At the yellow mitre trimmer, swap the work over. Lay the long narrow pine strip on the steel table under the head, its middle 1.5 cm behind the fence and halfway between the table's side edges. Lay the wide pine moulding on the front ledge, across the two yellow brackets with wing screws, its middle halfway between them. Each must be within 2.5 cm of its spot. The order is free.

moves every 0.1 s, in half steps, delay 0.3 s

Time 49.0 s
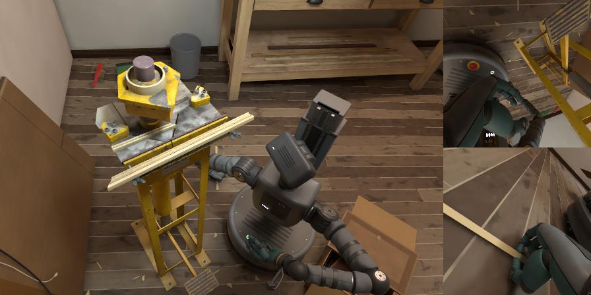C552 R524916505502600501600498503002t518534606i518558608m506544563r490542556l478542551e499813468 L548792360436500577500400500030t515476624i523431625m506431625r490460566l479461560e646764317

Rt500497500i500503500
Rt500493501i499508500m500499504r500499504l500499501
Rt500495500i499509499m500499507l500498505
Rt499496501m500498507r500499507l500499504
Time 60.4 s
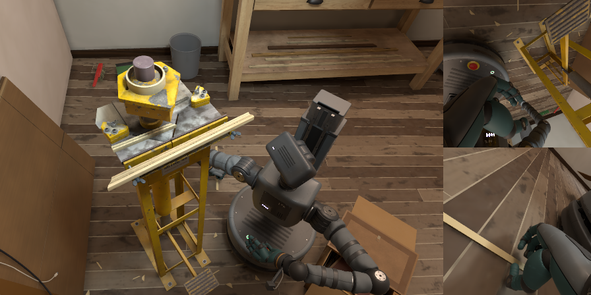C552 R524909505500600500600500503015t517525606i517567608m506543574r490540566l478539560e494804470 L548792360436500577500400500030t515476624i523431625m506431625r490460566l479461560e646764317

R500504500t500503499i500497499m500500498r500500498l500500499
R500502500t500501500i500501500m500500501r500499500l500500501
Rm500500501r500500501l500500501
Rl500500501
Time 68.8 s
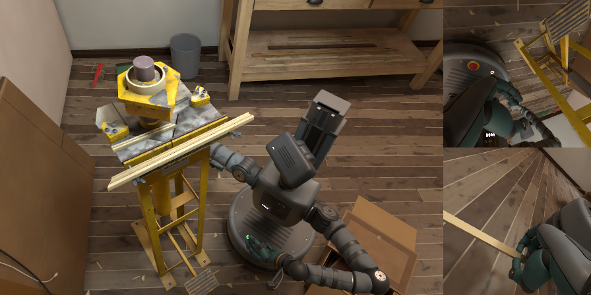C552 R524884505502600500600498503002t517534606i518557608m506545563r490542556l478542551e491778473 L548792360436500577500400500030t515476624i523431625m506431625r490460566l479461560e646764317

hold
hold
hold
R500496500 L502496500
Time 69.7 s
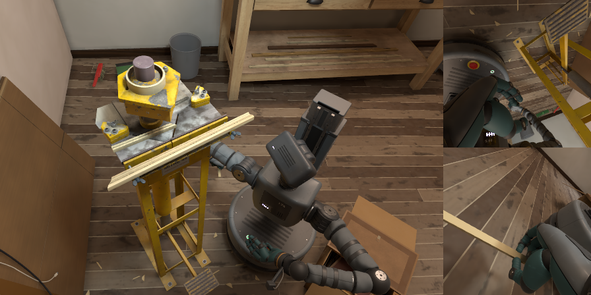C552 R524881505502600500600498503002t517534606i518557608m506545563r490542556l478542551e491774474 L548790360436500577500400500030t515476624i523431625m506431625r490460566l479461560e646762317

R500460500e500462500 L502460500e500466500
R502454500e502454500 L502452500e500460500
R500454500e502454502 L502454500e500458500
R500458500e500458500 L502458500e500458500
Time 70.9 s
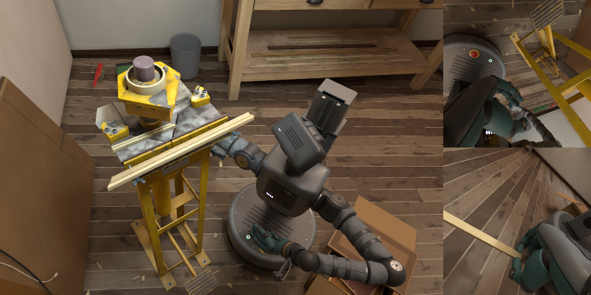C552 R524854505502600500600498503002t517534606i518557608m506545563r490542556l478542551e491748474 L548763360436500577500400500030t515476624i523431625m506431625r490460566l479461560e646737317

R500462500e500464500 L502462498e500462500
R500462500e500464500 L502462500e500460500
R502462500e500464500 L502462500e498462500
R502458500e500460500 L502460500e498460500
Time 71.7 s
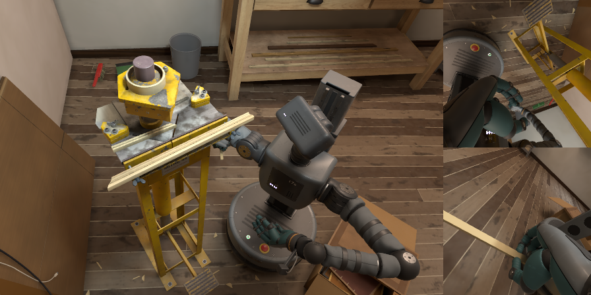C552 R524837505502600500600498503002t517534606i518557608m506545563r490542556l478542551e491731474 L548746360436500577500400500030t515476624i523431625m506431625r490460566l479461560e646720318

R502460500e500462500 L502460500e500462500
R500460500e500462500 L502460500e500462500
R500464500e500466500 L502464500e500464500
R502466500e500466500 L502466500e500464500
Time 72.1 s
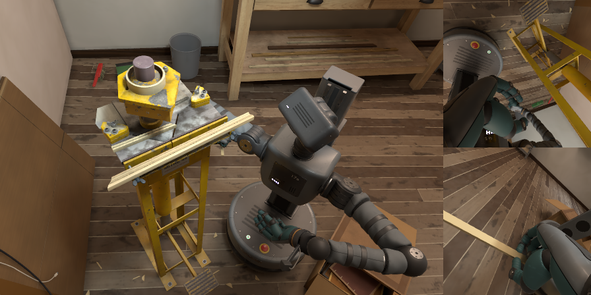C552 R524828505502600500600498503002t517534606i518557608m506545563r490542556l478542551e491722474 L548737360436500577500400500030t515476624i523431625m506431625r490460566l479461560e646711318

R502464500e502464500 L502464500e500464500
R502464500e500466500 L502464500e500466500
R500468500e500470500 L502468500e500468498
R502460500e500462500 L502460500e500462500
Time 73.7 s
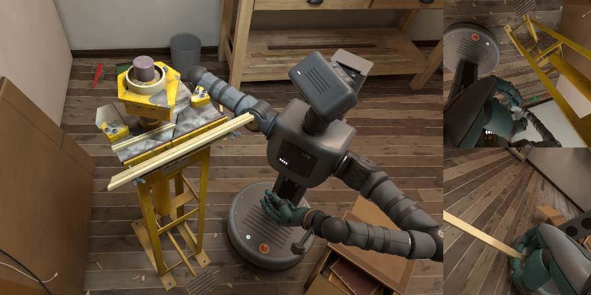C552 R524797505502600500600498503002t517534606i519557608m506545563r490542556l478542551e491691474 L548706360436500577500400500030t515476624i523431625m506431625r490460566l479461560e646680317

R500462500e500462500 L502462500e500462500
R502464500e500466500 L502466500e500464500
R502470500e500472500 L502470500e500468498
R502478500e498480500 L502476500e500470498
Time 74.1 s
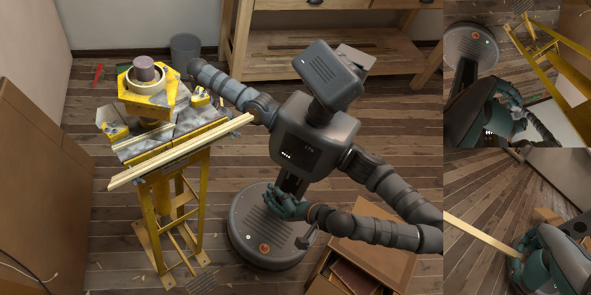C552 R523788505502600500600498503002t517534606i519557608m506545563r490542556l478542551e491682474 L548697360436500577500400500030t515476624i523431625m506431625r490460566l479461560e646671317

R502486500 L504484501e500478500
R502490500t502510495i502489493r500501500 L504492501
hold
hold
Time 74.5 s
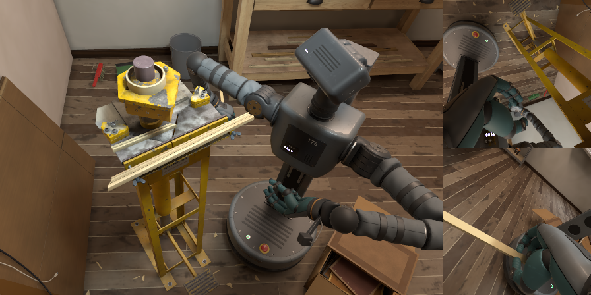C552 R523783505502600500600498503002t517534606i519557608m506545563r490542556l478542551e491677474 L548692360437500577500400500030t515476624i523431625m506431625r490460566l479461560e646665317

hold
hold
L502496500
R502494502e500494500 L502492500e500492500
R502486500e500486500 L502486500e500486500
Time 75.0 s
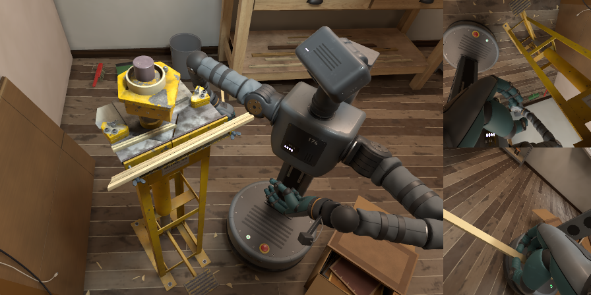C552 R523783505502600500600498503002t518534606i519557607m506545563r490543556l478542551e491677474 L548692360436500577500400500030t515476624i523431625m506431625r490460566l479461560e646665317

R502478500e500478500 L504478501e500478500
R502470500e500472500 L504472501e500472500
R502464500e500466500 L502466500e500466500
R502458500e502458500 L502458500e498464500
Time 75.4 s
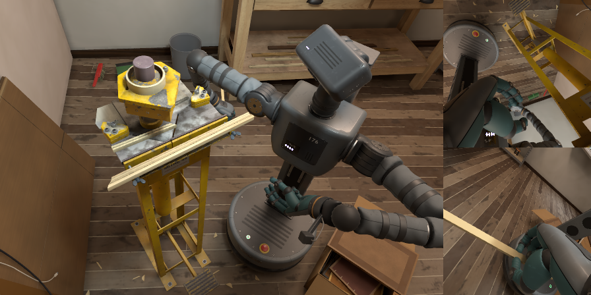C552 R524780505502600500600498503002t518534606i519557607m506545563r490543556l478542551e491674474 L548689360436500577500400500030t515476624i523431625m506431625r490460566l479461560e646662317

R500452500e502452502 L502450500e500460500
R502456500e500458500 L502456500e500460500
R502462500e500464500 L504464501e500462500
R502462500e500462500 L504462501e500462500
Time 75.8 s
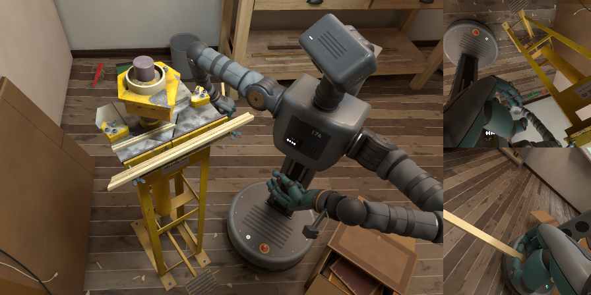C552 R523771505502600500600498503002t518534606i519557607m506545563r490543556l478542551e491665474 L548680360436500577500400500030t515476624i523431625m506431625r490460566l479461560e646654317

R502460500e500462500 L504460501e500462500
R502460500e500460500 L502460500e500460500
R502462498e500462500 L502462500e498462500
R502464498e500464500 L502464500e500464500
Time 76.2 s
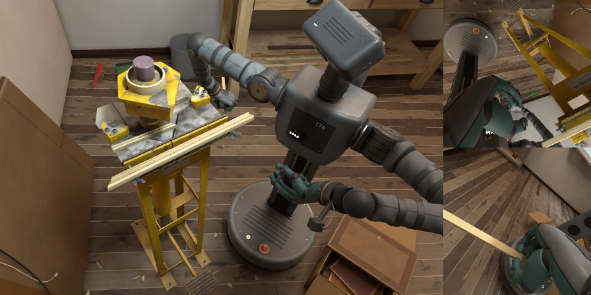C552 R523762505502600500600498503002t518534606i519557607m506545563r490543556l478542551e491656474 L548671360436500577500400500030t515476624i523431625m506431625r490460566l479461560e646645318

R502468500e500468500 L504468499e500468500
R502466500e500468500 L504466499e500466500
R502464500e500464500 L502464500e500464500
R502466500e500466500 L502466500e498466500
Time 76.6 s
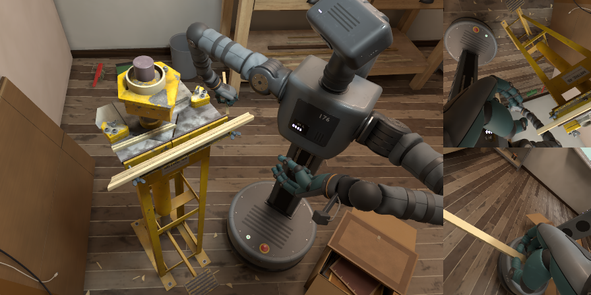C552 R523754505502600500600498503002t518534606i519557607m506545563r490543556l478542551e491648474 L548663360436500577500400500030t515476624i523431625m506431625r490460566l479461560e646637318

R502464500e500466500 L502466500e500466500
R502466500e500466500 L504466501e500468500
R502468500e500470500 L504468501e500468500
R502470500e500470500 L504470501e500468500
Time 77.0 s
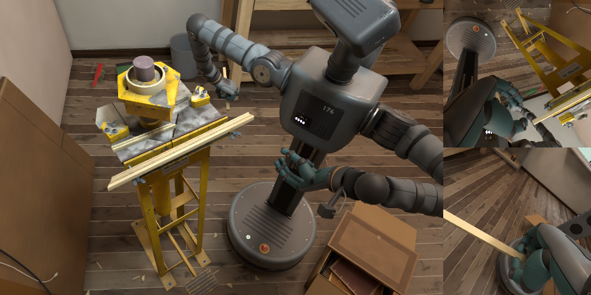C552 R523746505502600500600498503002t518534606i519557607m506545563r490543556l478542551e491640474 L548656360436500577500400500030t515476624i523431625m506431625r490460566l479461560e646629318

R502466500e500468500 L502466500e498466500
R502466500e500466500 L502466500e498466500
R502466500e500468500 L504468501e500468500
R502466500e500468500 L504466501e500468500
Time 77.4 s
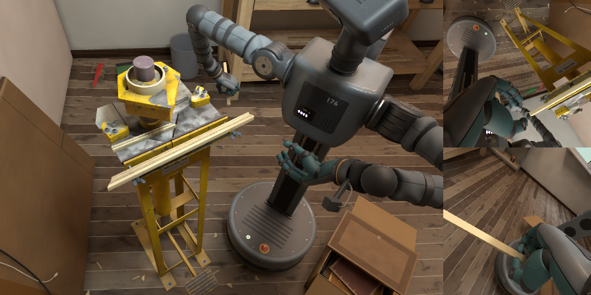C552 R523739505502600500600498503002t518534606i519557607m506545563r490543556l478542551e491633474 L548648360436500577500400500030t515476624i523431625m506431625r490460566l479461560e646622318

R504466501e500468500 L504466501e500468500
R502468500e500470500 L504468501e500468500
R502468500e500468500 L504466501e500468500
R502468500e500470500 L502468500e498468498
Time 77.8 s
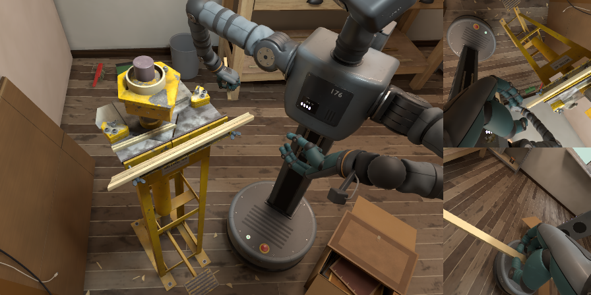C552 R523732505502600500600498503002t518534606i519557607m506545563r490543556l478542551e491626474 L548641360436500577500400500030t515476624i523431625m506431625r490460566l479461560e646615318

R502460500e500462500 L502462500e498462500
R502464500e500464500 L504464501e500462500
R502462500e500462500 L504460501e500460500
R502460500e500460500 L504460501e500460500
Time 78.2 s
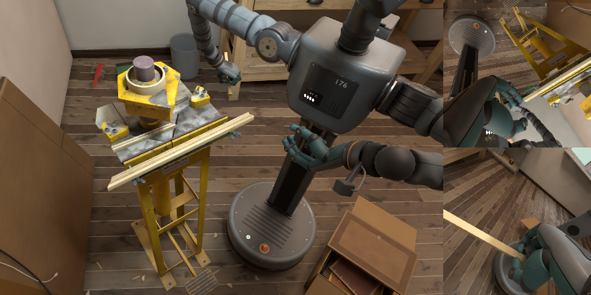C552 R523724505502600500600498503002t518534606i519557607m506545563r490543556l478542551e491618474 L548633360436500577500400500030t515476624i523431625m506431625r490460566l479461560e646607317

R504460501e500462500 L502462500e498462500
R502464500e500466500 L502464500e498464500
R502466500e500466500 L502466500e500466500
R502468500e500468500 L504468501e500468500
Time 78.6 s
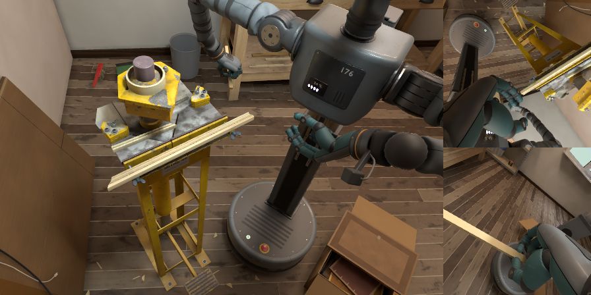C552 R524716505502600500600498503002t518534606i519557607m506545563r490543556l478542551e491610474 L548625360436500577500400500030t515476624i523431625m506431625r490460566l479461560e646599318

R502466500e500466500 L504466501e500468500
R502468500e500468500 L504468501e500468500
R502470500e500470500 L504470501e500468500
R504470501e500472500 L504470501e500468498
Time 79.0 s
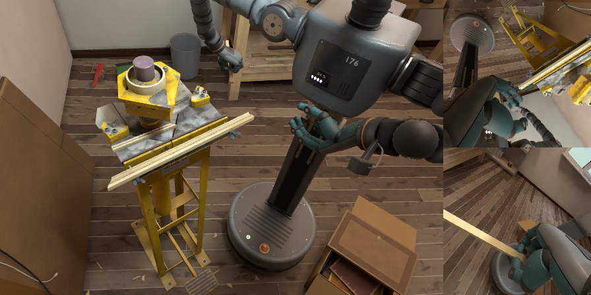C552 R523709505502600500600498503002t518534606i519557607m506545563r490543556l478542551e491602474 L548618360436500577500400500030t515476624i523431625m506431625r490460566l479461560e646591318

R504472501e498474500 L504472501e498466498
R502480500 L504480501e498470500
R502488500 L504488501
hold
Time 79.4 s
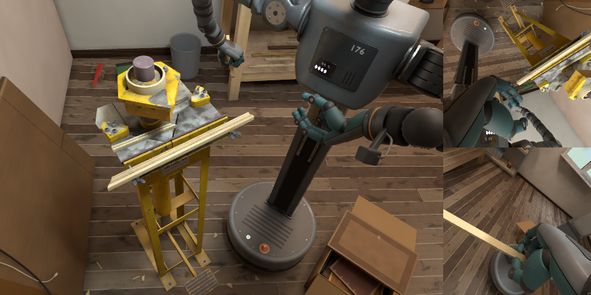C552 R523702505502600500600498503002t518534606i519557607m506545563r490543556l478542551e491596474 L548611360436500577500400500030t515476624i523431625m506431625r490460566l479461560e646584317

hold
hold
hold
R493492494500496500500
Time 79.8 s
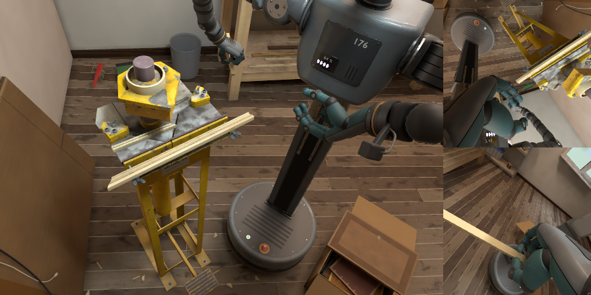C552 R523701505502600500600498503002t518534606i519557607m506545563r490543556l478542551e491595474 L548610360436500577500400500030t515476624i523431625m506431625r490460566l479461560e646582317

R482486486500490500500
R470478476498484500500
R458470467498478502500
R447462459498472502500
R440456453496468501500
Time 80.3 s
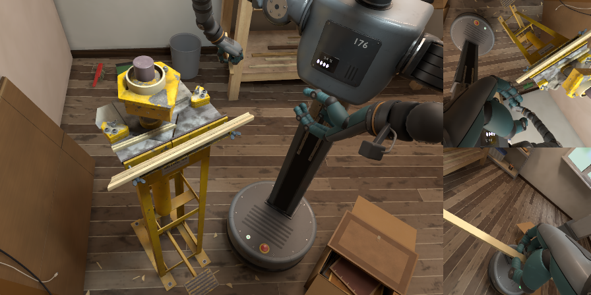C552 R520699503502600500600498508002t518534606i519557607m506545563r490543556l478542551e491590474 L548610360436500577500400500030t515476624i523431625m506431625r490460566l479461560e646582317

R436456452496466501500
R436456452496466501500
R437456450496466501500
R439456451498466502500
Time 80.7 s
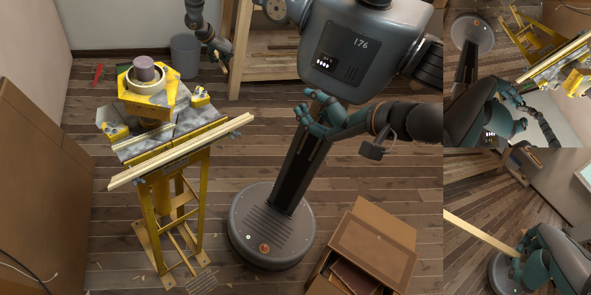C552 R508690493502600498595499530002t518534606i519557607m506545563r490543556l478542551e492578471 L548610360436500577500400500030t515476624i523431625m506431625r490460566l479461560e646582318

R445454450497466504500
R453448450495466503500
R466440446497466504500
R479436445497466505500t500510495e523448488
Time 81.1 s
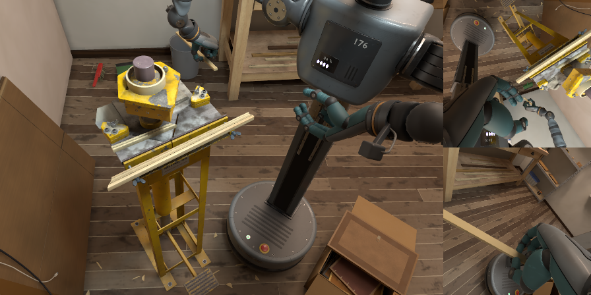C552 R493681482502600496584500554002t518534606i519557607m506545563r490543556l478542551e493570467 L548610360436500577500400500030t515476624i523431625m506431625r490460566l479461560e646582318

R488432447496468507500
R493428445496468507500
R495428444498468508500
R495428444499468506500e543460499
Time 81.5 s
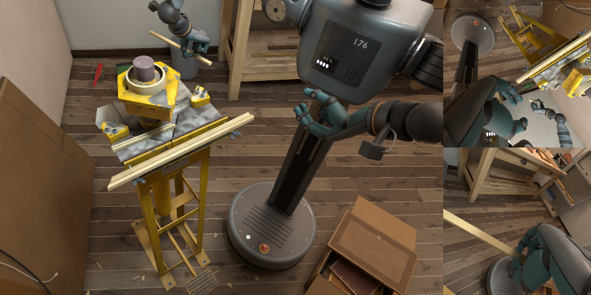C552 R486667470500600494567504574002t518534606i519557607m506545563r490543556l478542551e498558464 L548610360436500577500400500030t515476624i523431625m506431625r490460566l479461560e646582318

R495428446497466505500e546480526
R495428446497466505500e542498545 L502498500
R495426446496466507500e529514549
R493428445496466507500e515528548
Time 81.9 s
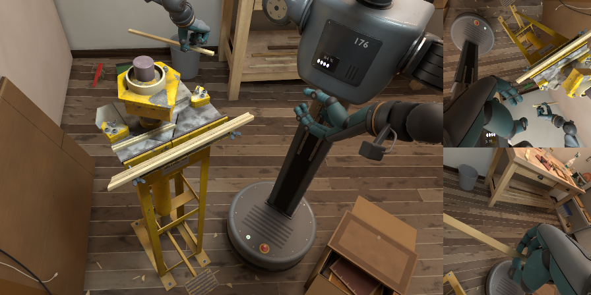C552 R484651457496600493546508588002t517534606i519557607m506545563r490543556l478542551e508549464 L548610360436500577500400500030t515476624i523431625m506431625r490460566l479461560e646582317

R493428445497468505500e504526531
R493430444497468505500e500510508
R495430442497466505500e499494494
R500432441497466505500
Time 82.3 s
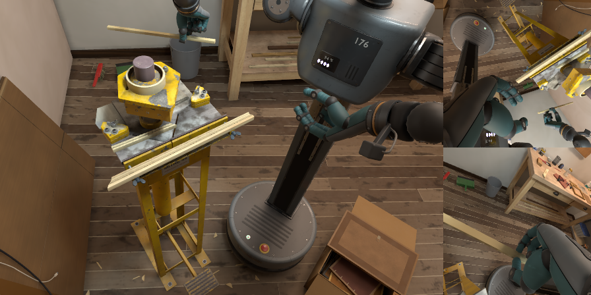C552 R482635445493599489521512597002t517534606i519557607m506545563r490543556l478542551e512553473 L548610360436500577500400500030t515476624i523431625m506431625r490460566l479461560e646582317

R506440438495468505500
R515450434493468505500
R524458431493466507500
R531464429493466505500e488488471
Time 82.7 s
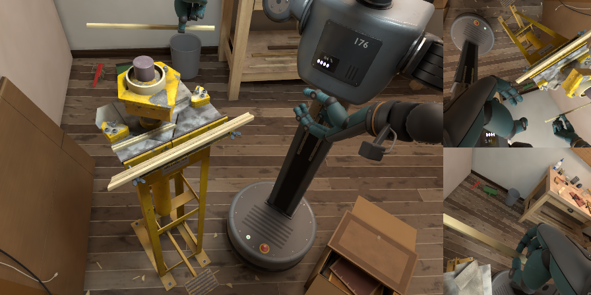C552 R481620432491599486496513599002t517534606i519557607m506545563r490543556l478542551e512551471 L548610360436500577500400500030t515476624i523431625m506431625r490460566l479461560e646582317

R534468425493466505500e482490468
R534472425491466504500e487486465
R535480428489468502500e481490463
R535492429490468500500e477494461
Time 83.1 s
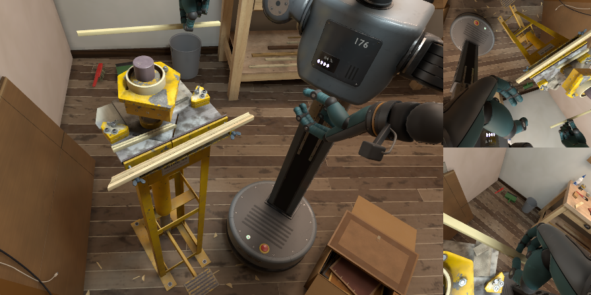C552 R486611416492598480470517594002t517534606i519557607m506545563r490543556l478542551e510548464 L548610360436500577500400500030t515476624i523431625m506431625r490460566l479461560e646582317

R534512431491468496500e476498458
R534530433489468494500e466506456
R533544435488468489500e454516454
R533554437490470488500e455520450 L502500502
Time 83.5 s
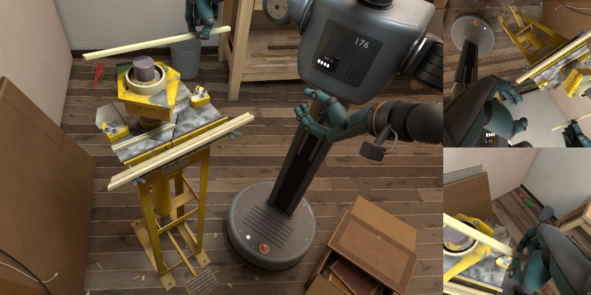C552 R494608400496596473448521582002t517534606i519557607m506545563r490543556l478542551e506545456 L548610360436500577500400500030t515476624i523431625m506431625r490460566l479461560e646582317

R529562447492476490500e464518446
R527566457494484491500e462522443
R522574474500494492500e459532441
R516582489503502495500e461538439
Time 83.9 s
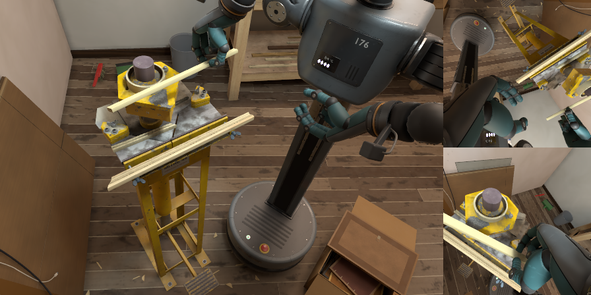C552 R501618385510594467432531567002t517534606i519557607m506545563r490543556l478542551e498549444 L548610360436500577500400500030t515476624i523431625m506431625r490460566l479461560e646582318

R513578498505506495500e466540444
R509568504507508497500e471538451
R505550505504508499500e479534463
R503532505504504499500e482530478
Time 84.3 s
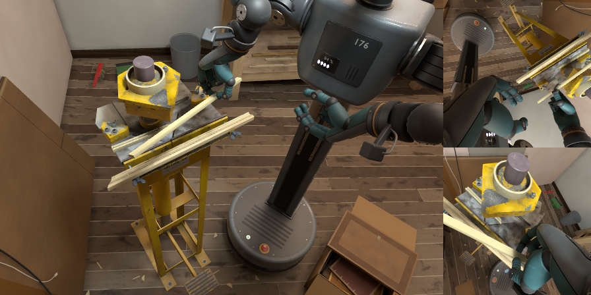C552 R506635380516594468432534565002t517534606i519557607m506545563r490543556l478542551e490556431 L548610359436500577500400500030t515476624i523431625m506431625r490460566l479461560e646582318

R504516503502502498500e488520489
hold
hold
hold
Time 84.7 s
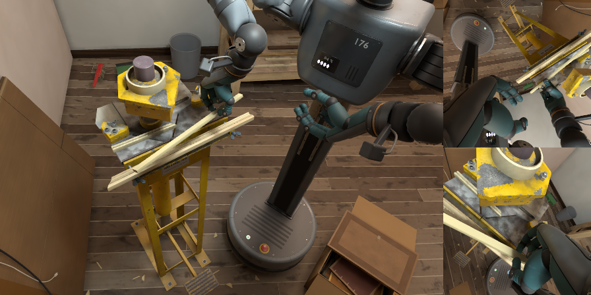C552 R507645380516595472435532569002t517534606i519557607m506545563r490543556l478542551e486562426 L548610359436500577500400500030t515476624i523431625m506431625r490460566l479461560e646582318

hold
R494506509501504504500
R485514515504508509500
R477522522507510514500
R472528529511512516500
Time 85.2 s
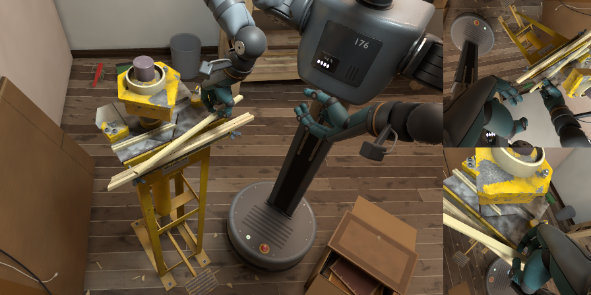C552 R507645380516594471436532569002t517534606i519557607m506545563r490543556l478542551e486562426 L548610360436500577500400500030t515476624i523431625m506431625r490460566l479461560e646582318

R467530530513514515500
R468530528512512513500
R473526523510508510500
R482518519507506507500
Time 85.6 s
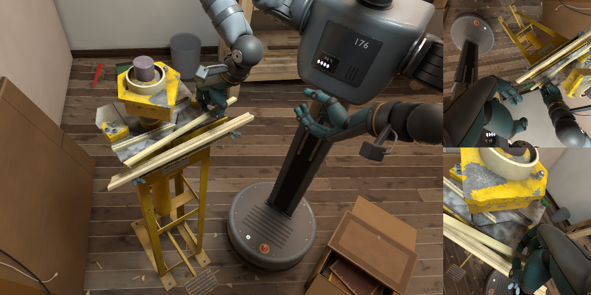C552 R500651386504597477439521576002t517534606i519557607m506545563r490543556l478542551e486564422 L548610359436500577500400500030t515476624i523431625m506431625r490460566l479461560e646582318

R492508511504504503500
hold
hold
hold
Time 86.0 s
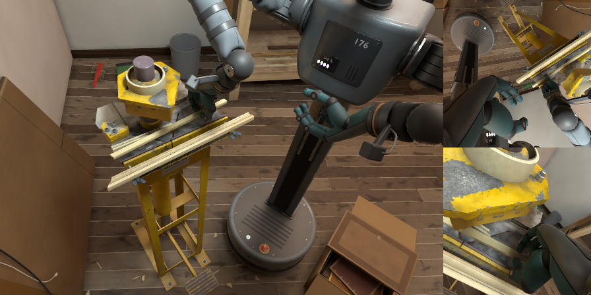C552 R495656390497599483443512581002t517534606i519557607m506545563r490543556l478542551e485565420 L548610359436500577500400500030t515476624i523431625m506431625r490460566l479461560e646582318

hold
hold
R504498501
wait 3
R500502502
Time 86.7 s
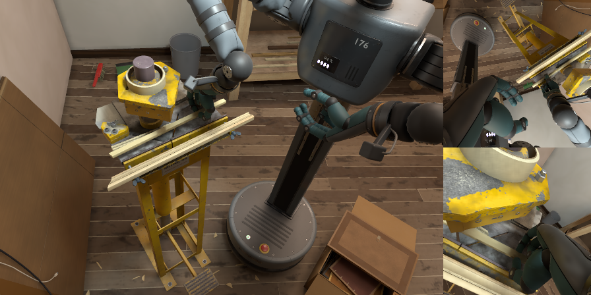C552 R495656390497599484443512581002t517534606i519557607m506545563r490543556l478542551e485565420 L548610360436500577500400500030t515476624i523431625m506431625r490460566l479461560e646582318

R500506502502500502500
R500510502
R500512502
R502512502
R502510502
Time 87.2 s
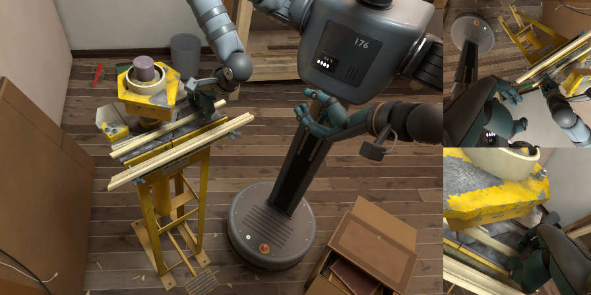C552 R495657390496599485443510581002t517534606i519557607m506545563r490543556l478542551e485566418 L548610360436500577500400500030t515476624i523431625m506431625r490460566l479461560e646582318

R500510502502500500500
R500508502
R502506502
R502506502
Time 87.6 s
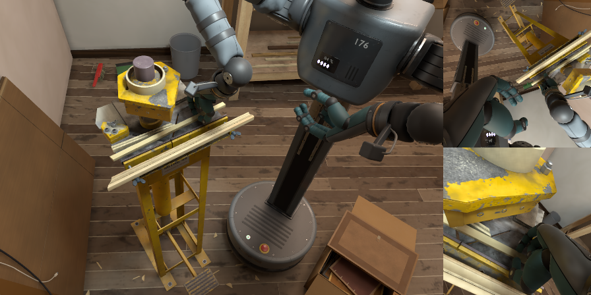C552 R494660390496599485443510581002t517534606i519557607m506545563r490543556l478542551e485567417 L548610360436500577500400500030t515476624i523431625m506431625r490460566l479461560e646582318

R502506502
hold
R502500502
hold
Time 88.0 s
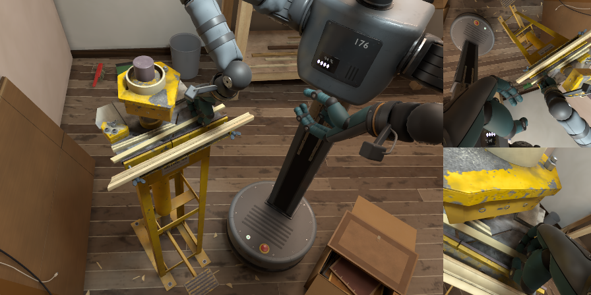C552 R494661390496599485443509581002t517534606i519557607m506545563r490543556l478542551e485568416 L548610360436500577500400500030t515476624i523431625m506431625r490460566l479461560e646582318

Rt502510495i502489494
hold
hold
hold
